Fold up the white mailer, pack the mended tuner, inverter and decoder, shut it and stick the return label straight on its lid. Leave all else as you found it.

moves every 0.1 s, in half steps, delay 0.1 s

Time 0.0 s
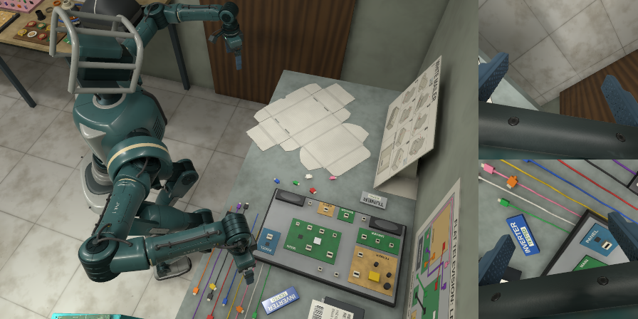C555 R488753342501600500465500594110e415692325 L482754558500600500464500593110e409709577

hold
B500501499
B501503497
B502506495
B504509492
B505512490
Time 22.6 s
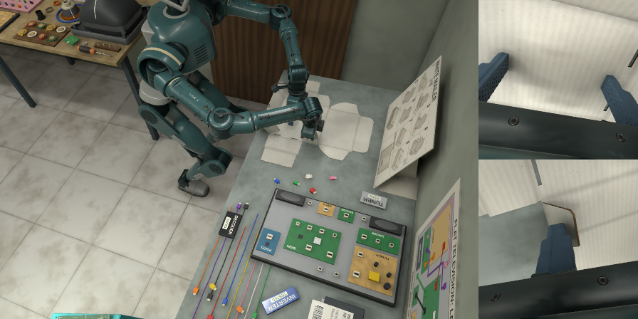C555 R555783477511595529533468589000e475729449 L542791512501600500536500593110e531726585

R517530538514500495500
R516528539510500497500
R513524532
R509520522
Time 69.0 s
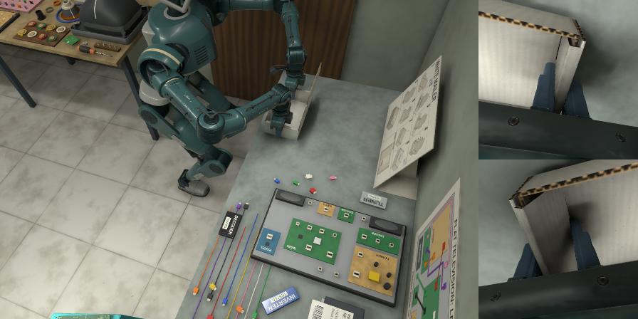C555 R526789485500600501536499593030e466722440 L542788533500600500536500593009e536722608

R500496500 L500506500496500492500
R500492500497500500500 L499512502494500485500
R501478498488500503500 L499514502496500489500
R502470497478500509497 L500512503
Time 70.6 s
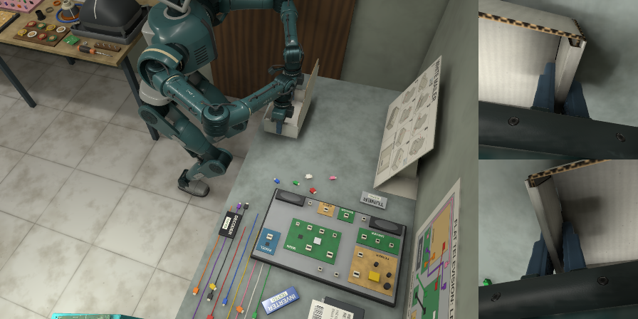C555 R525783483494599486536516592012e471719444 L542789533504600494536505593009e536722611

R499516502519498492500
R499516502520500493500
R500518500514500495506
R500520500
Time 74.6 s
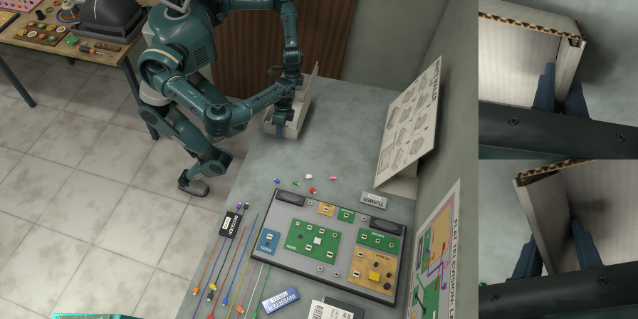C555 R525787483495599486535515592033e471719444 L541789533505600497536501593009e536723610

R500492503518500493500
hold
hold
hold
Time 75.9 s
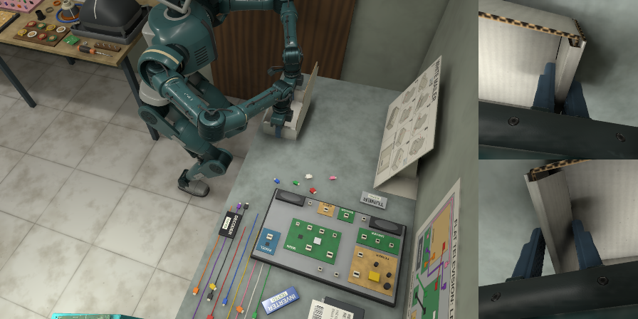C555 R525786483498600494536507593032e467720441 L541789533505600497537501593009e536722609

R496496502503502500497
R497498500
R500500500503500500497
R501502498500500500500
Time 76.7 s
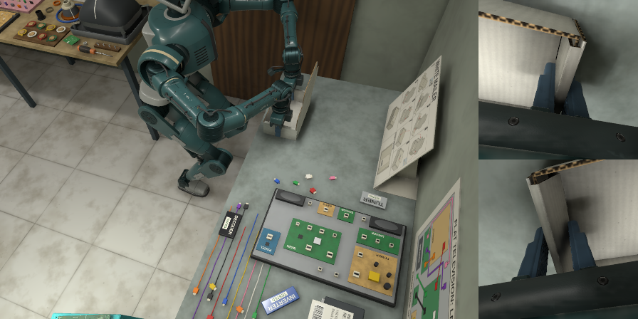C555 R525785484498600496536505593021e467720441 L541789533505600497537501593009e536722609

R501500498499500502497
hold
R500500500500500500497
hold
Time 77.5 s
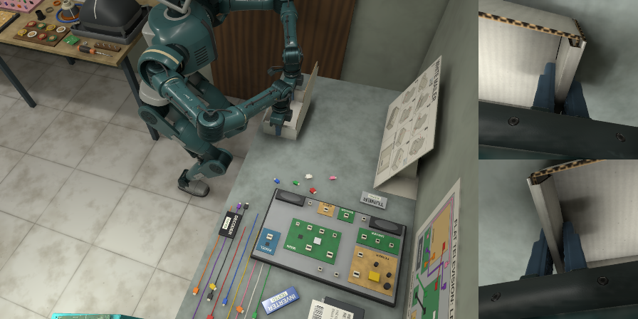C555 R525785484498600495537505593011e467720441 L541789533505600497537501593009e536722610

R501502498500500500497
hold
hold
R498506499
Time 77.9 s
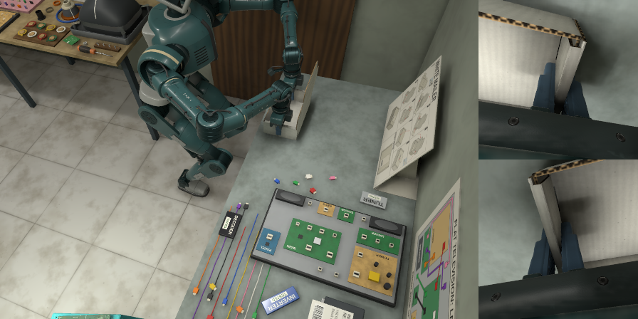C555 R525785484499600497537504593009e466720440 L541789533505600497536501593009e536722610

R498512499
R500518497
R500522497
R498526499
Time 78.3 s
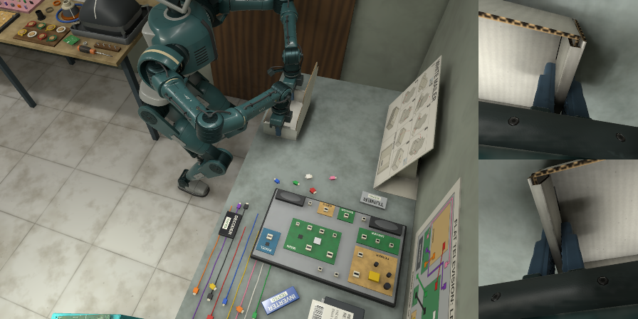C555 R525786483499600498537503593009e466721440 L541789533505600498536500593009e536722609

R498532499
R498534499
hold
hold
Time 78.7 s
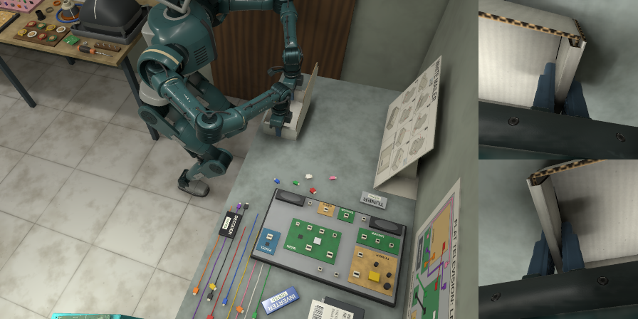C555 R525787483500600498537502593010e466722440 L541789533505600498536500593009e536722609

hold
R497524498484498508495
R496522495476498512495
R496520495472500514495
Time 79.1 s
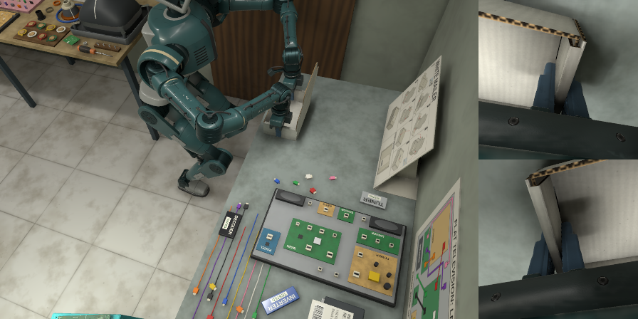C555 R525787483499600494536506593011e468721441 L541789533505600498536500593009e536722609

R496520495466500515494
R496520495462500517494
R496520495465500516492
R495518496473500512491
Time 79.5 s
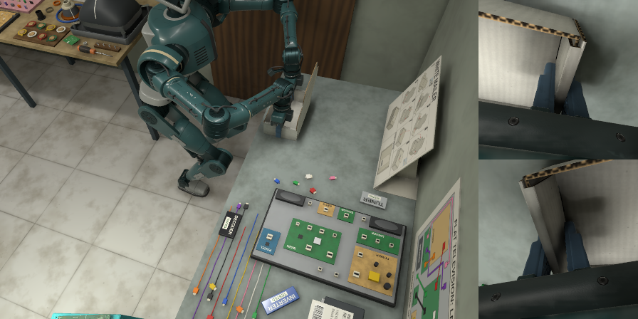C555 R525788482493598479536522591019e473720446 L541789533505600498536500593009e536722609

R497518498480498510490
R496518499483498510490
R496518499484500508490
hold
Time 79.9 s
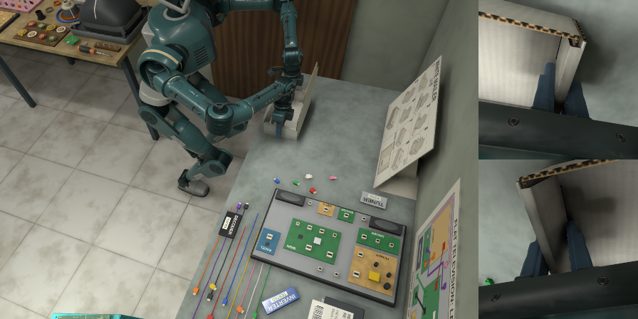C555 R525788482492597476535525590020e474720447 L541789533505600498536500593009e536722609

hold
R496514499484500508514
R496512499 L502512501498502496521
L502510501
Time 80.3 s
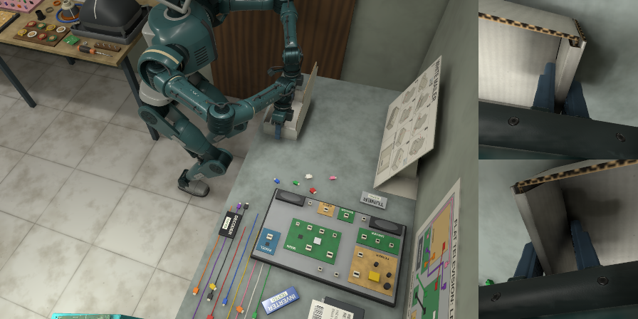C555 R524789482490596472535530589034e475720448 L541790534506600498536500593014e536723609

R502500501496500502500 L498500499
R502492504511500496500e492492491 L500490497
R504482505526500492500e468488469 L501488498500500500500
R504480505534500488500 L504486498502500507500
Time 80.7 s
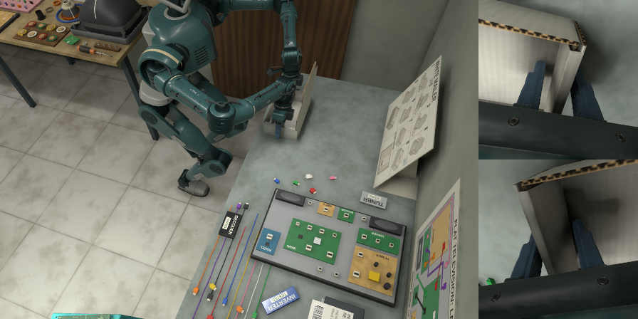C555 R524787483492598480535522591034e473719446 L541789533507600497536500593030e536722610

R501484506532500487500 L505484496506500515500
R499490504522500491500 L505486496
L501496498502500504500
hold
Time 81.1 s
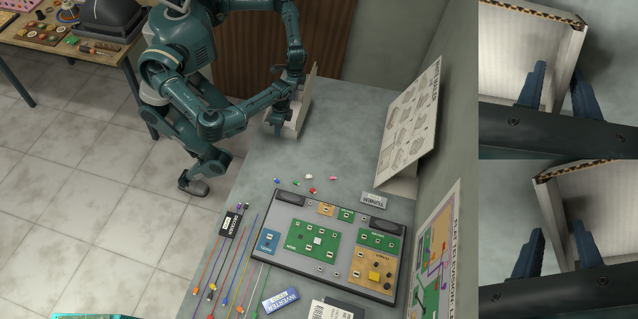C555 R525784483498600496536505593034e466720440 L542786533500600500536500593030e536721607

hold
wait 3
L499502502
hold
hold
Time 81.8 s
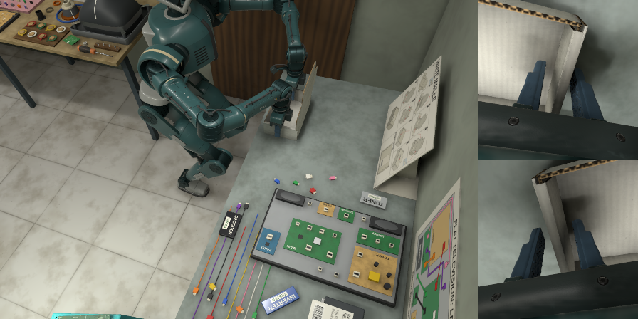C555 R525784483498600495536505593034e466720440 L542786533500600500536500593030e536721608

L500500500
hold
R502482501503500500496 L501478498
R503450500508498496500 L507442498
R503434500508498496500e488488489 L506424495e500458497
R502442504e497476498 L502436494e499464494
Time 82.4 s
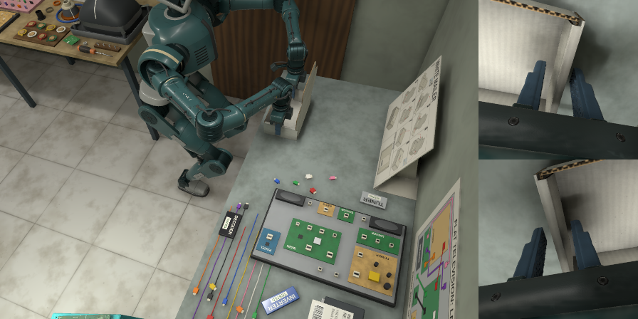C555 R525778483500600499536501593030e465717439 L543779533500600500536500593030e536716608

R508464513e510476507 L496462485e498478489
R514488525e521488516 L492490474
R514512525e521506516 L495512474
R508522513e511510508 L496522485
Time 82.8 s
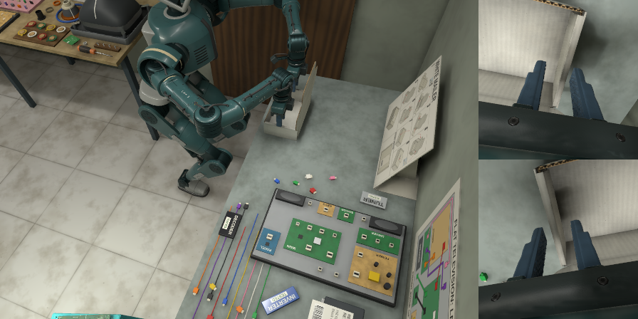C555 R527772487500600500536500593030e468715442 L542773528500600500536500593030e536714603

R502526504e503510502 L500528497
R500528500 L500528500
R500526500 L500524500
hold
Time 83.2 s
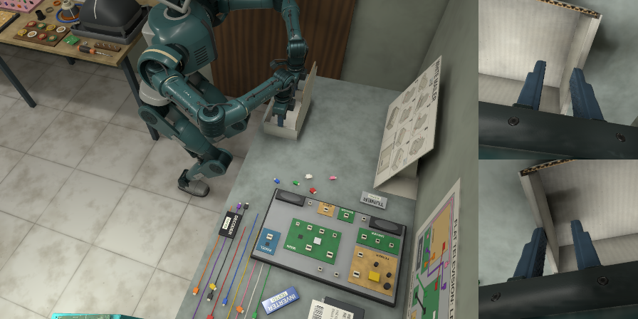C555 R528775488501600499536500593030e469716442 L542776527501600500536500593030e536716602

hold
hold
hold
R497518498 L499514502
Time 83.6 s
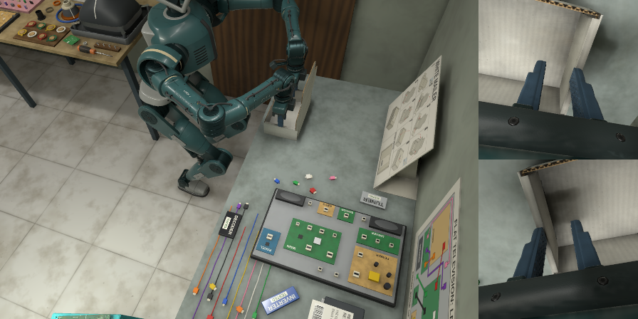C555 R528775488500600499536501593030e469716442 L542776527501600500536499593030e536716602

R493488500 L491478506
R483454500 L481440516
R471434486 L481424546495500496500e500456553
R462442464 L484442578496500492500
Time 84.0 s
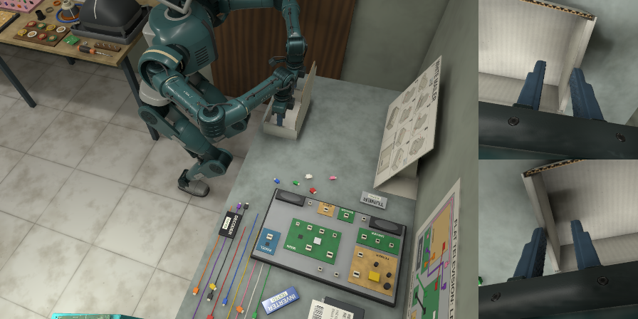C555 R525769488500600500536500593030e466713440 L539768530501600500536500593030e536711608

R459466442 L493470600496498489500
R461486426500498500500 L498488606495498486500
R461496418501484498500 L501494608495500486500
R461500418502470497540 L501494608495500486500e464498618
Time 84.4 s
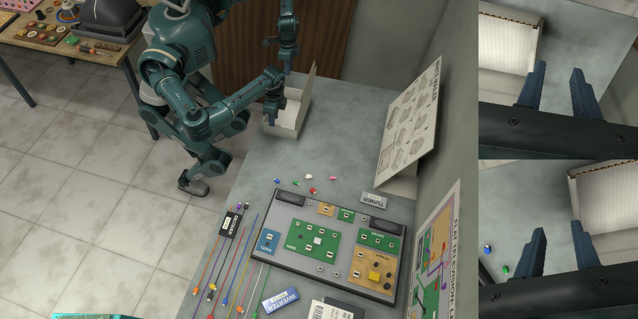C555 R517762475501600500534500594030e452712432 L538762551510599496536500593030e533709632

R463502417504464495540 L503494610496500485500e453500615
R464502418504462495540 L502496604497500488500e445502609
R465500421502462497500 L501500566498500493500e461506568
R465500421501462496500 L500500523
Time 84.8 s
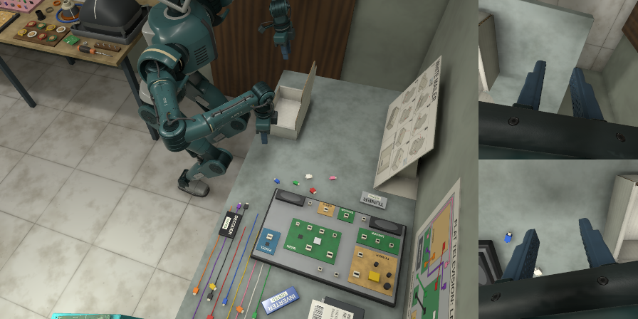C555 R509763457504600503508497600057e435714427 L538761573519598492536501593030e523709653

R464502415501462496500
R463502417502462494500
R463500420504462495500
R464500418502460497500
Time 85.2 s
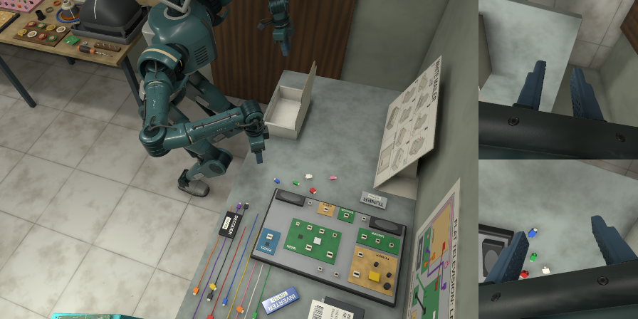C555 R500763439507600506480496598075e421716425 L538761573519598492536501593030e523710653

R464500418501460496500
R464500418501462496500
R464500418502462494500
R464500418502462494500
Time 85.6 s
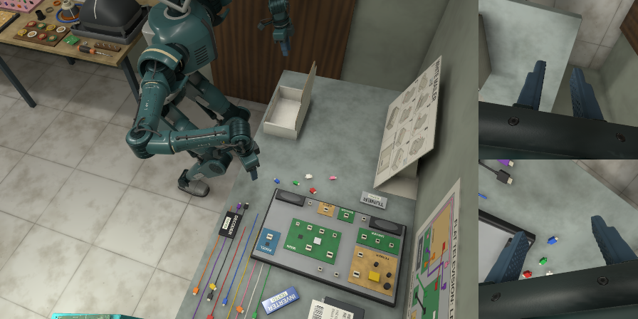C555 R493762422508599510453495588075e413716425 L538761573519598492536500593030e523709653

R461500418501462496500
R463500420501462496500
R464500418502460494500e497494500
R464502418502460494500
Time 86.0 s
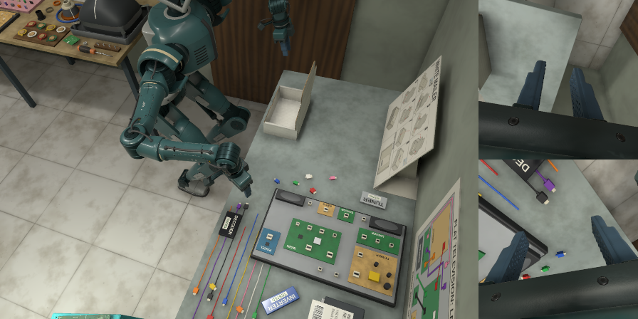C555 R484762404509599514430496571075e411716425 L538761573519598492536500593030e523709653

R465512421501462496500
R468528426501462496500
R477550445501462496500
R486570465501464496500
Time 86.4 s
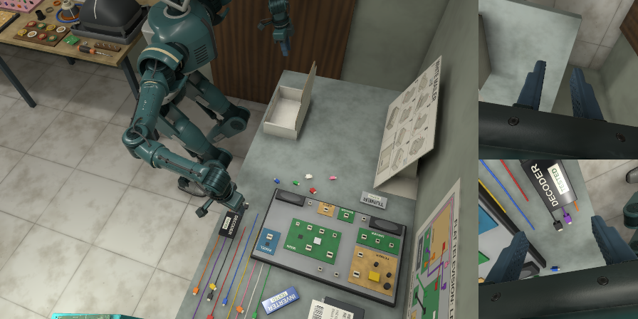C555 R477766388508598518413498549075e415717425 L538761573519598492536500593030e523709653

R493574482501472496500
R499564494500484497500
R500540500
hold
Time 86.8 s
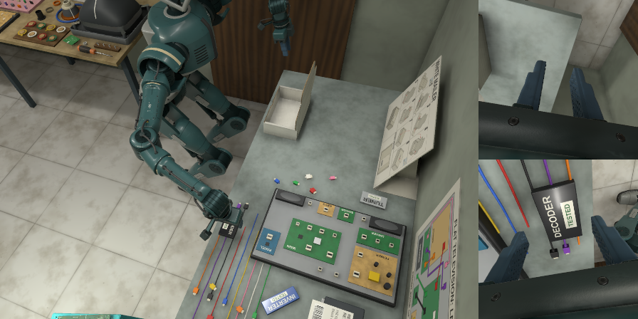C555 R476781385507598520406500533075e417720425 L538761573519598492536500593030e523709653

hold
hold
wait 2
R500498500
hold
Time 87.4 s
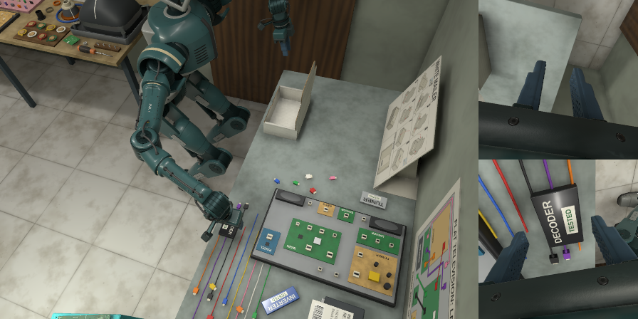C555 R476781385507598520406500533075e417720425 L538761573519598492536500593030e523709653

hold
hold
R501520508
R500538517
R501542516
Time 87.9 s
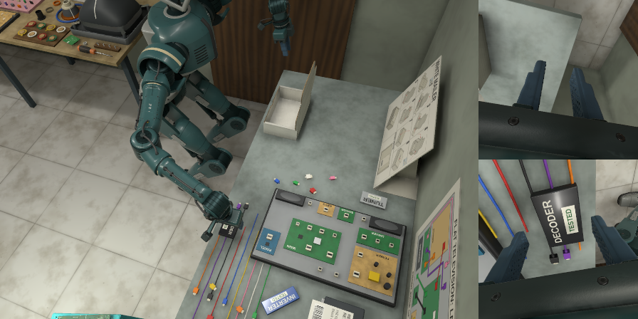C555 R476784386507598519406500533075e416721425 L538761573519598492536500593030e523709653

R501534508
R502520504
hold
hold
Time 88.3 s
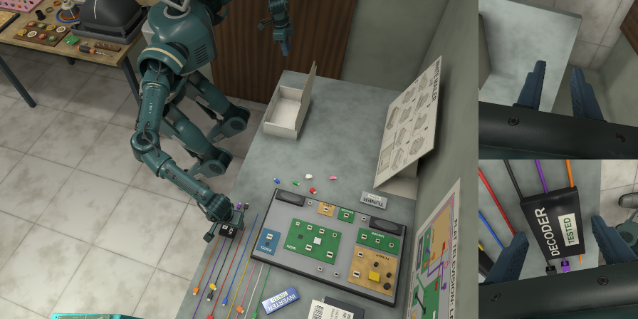C555 R476790388507598520406500533075e416722425 L538761573519598492536500593030e523709653

R500500500500502500474
hold
hold
hold
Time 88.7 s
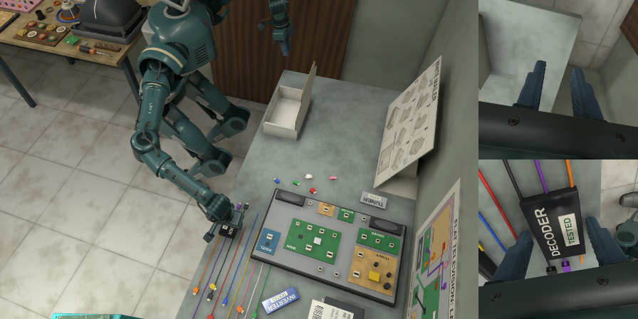C555 R476790388507598519406500534055e416722425 L538761573519598492536500593030e523709653

hold
hold
R500498500
R500488500
R500474500
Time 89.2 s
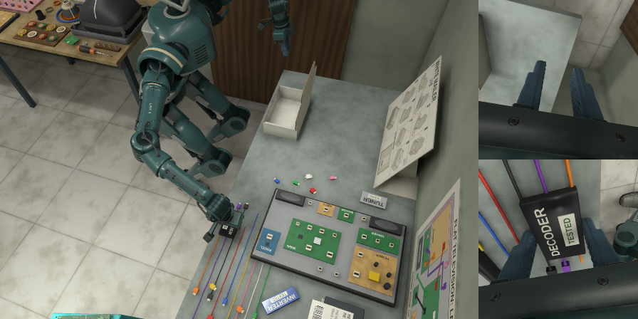C555 R476789388507598519406500534054e416722425 L538761573519598492536500593030e523709653

R500456500
R500446500
R500460500
hold
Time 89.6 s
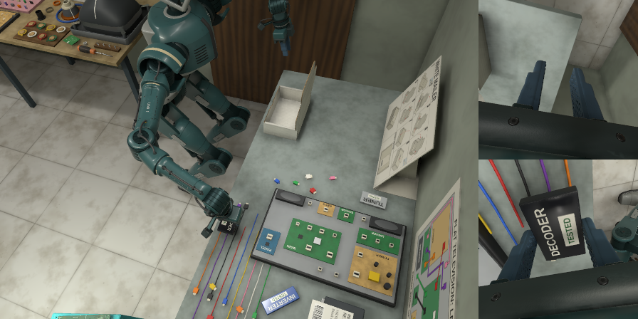C555 R476780388507598519406500534054e415720425 L538761573519598492536500593030e523709653

hold
hold
R502456504500512500505
R506414512500526500500
R515408536500534500500
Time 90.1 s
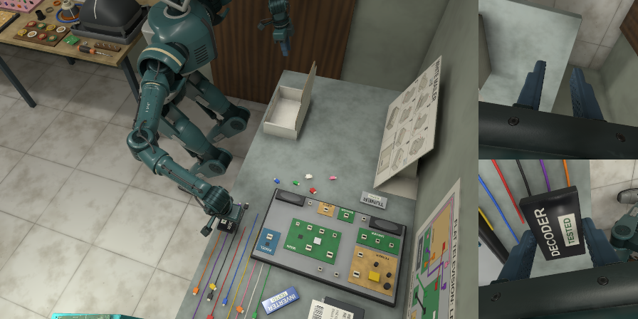C555 R477771389509598519409500542054e413718425 L538761573519598492536500593030e523709653

R527434563502534501500
R537466583502532501500
R543486595500532500500
R544498598500534500500
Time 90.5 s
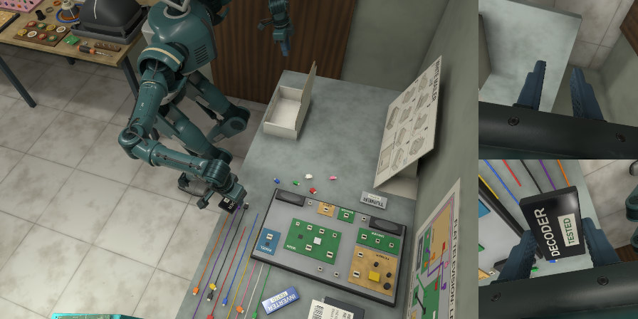C555 R483762402512598516421500561054e408717426 L538761573519598492536500593030e523709653

R544502598503534500500
R545504599503534500500
R547504601500532500500e520496497 Le499500502
R545502599500532500500
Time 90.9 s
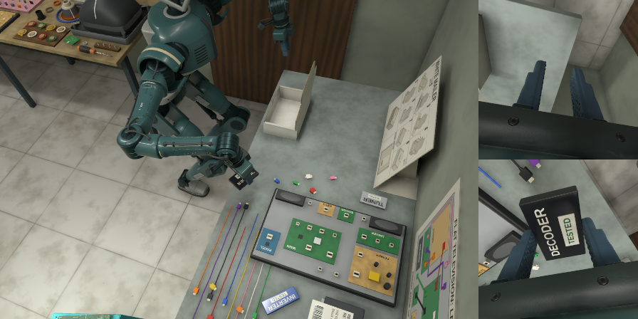C555 R492762423516598513438500579054e410717425 L538761573519598492536500593030e523709653

R545500599501534498500
R544502598501534498500
R545500599502534501500
R544500598502534501500
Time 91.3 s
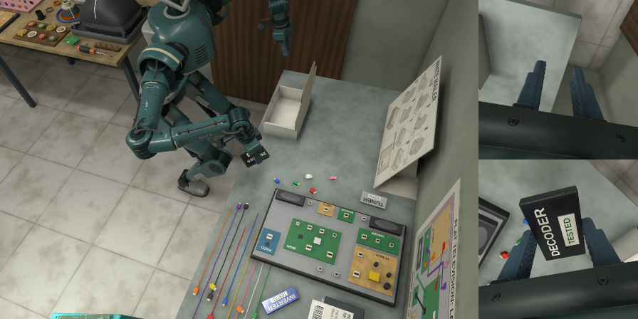C555 R502762444519598508459501591054e421717425 L538761573519598492536500593030e523709653

R545502599500534500500e578494503
R544502598500534500500
R545500599501534498500
R545502599501534498500
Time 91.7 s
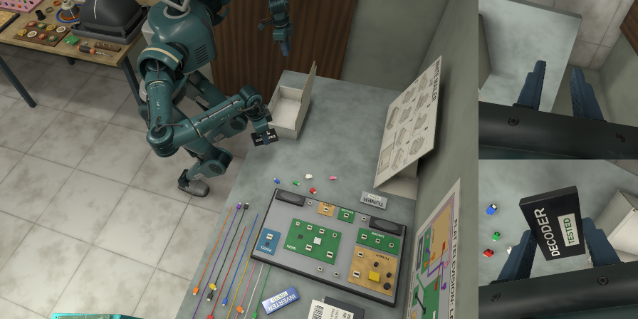C555 R512762466520598503483500599054e439717427 L538761573519598492536500593030e523709653

R545500597500532500500
R545500597500534500500
R544500598500534500500
R545502599501534498500e597494561
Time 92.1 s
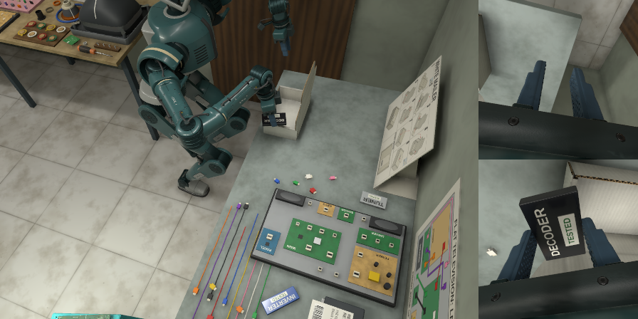C555 R522763487520598498508500600054e461717437 L538761573519598492536500593030e523709653

R545502597500532497500e589492567
R545506597501532498500e585496577
R543514595500528500500e577500581
R537526588500518500500
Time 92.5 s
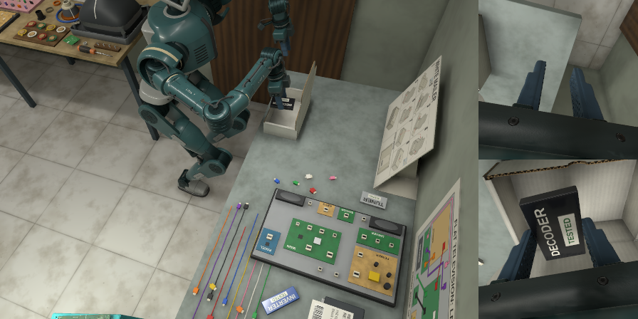C555 R531764508519598494531500595054e479716453 L538761573519598492536500593030e523709653

R530534573
R516526542501500498500
R506510515
hold
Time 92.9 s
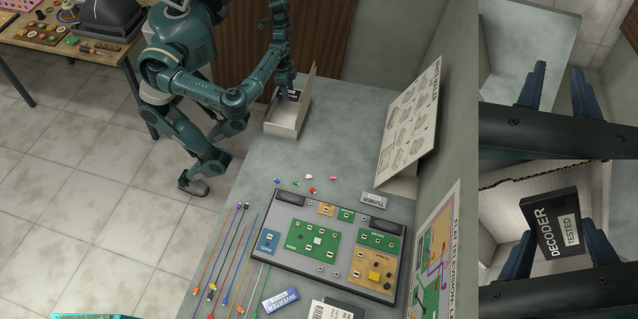C555 R537769520519598492536500593054e486718461 L538761573519598492536500593030e523709653

hold
R507526498500500500490
R515554496
R518568496
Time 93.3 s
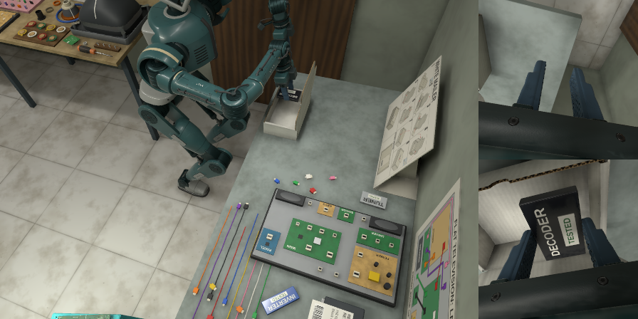C555 R538775520519598492536500593054e486721462 L538761573519598492536500593030e523709653

R515564496
R510552500
R506540505e501514506
R504528508
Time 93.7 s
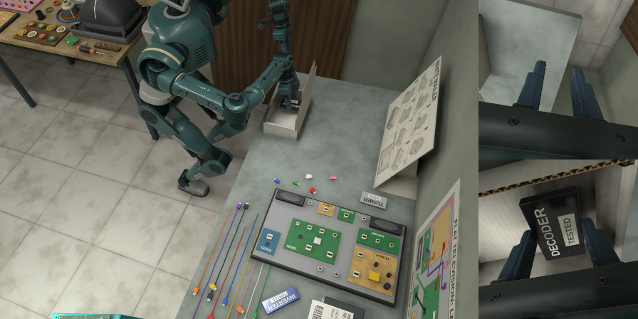C555 R541786520519598492536500593054e486727463 L538761573519598492536500593030e523709653

R502518507
hold
R500502500500500500510
R500500500500500500505
